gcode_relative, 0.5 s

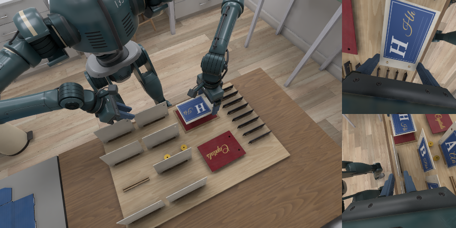R 360 -106 132, 15 55 -82, 98 -18 6, 26. L 471 178 70, 1 0 -100, -98 19 0, 99. Base. Camera 750 -141 700, -45 23 -86, 58 81 -8

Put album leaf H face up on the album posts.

T2 G91 G1 X0.5 Y-0.1 Z-7.5 A0.0 B0.1 C-0.5 S93.5
